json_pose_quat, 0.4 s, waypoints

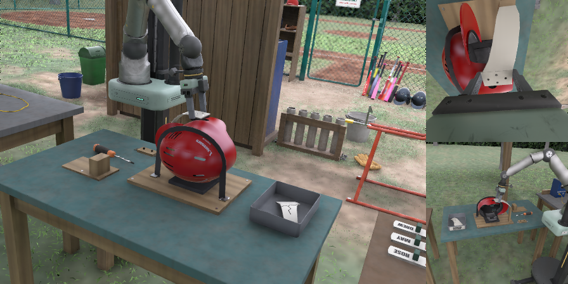R 353 535 242, 1 21 -98, -100 0 -1, 68. Base. Camera 1495 1186 656, -83 -42 -37, -48 87 8
{"arm": {"position": [0.353, 0.535, 0.242], "rotation": [0.077, -0.704, 0.702, 0.074], "gripper": 0.068}, "base": [0.000, 0.000, 0.000]}

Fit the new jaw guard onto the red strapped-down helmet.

{"arm": {"rotation": [0.072, -0.704, 0.703, 0.077], "gripper": 0.082}}
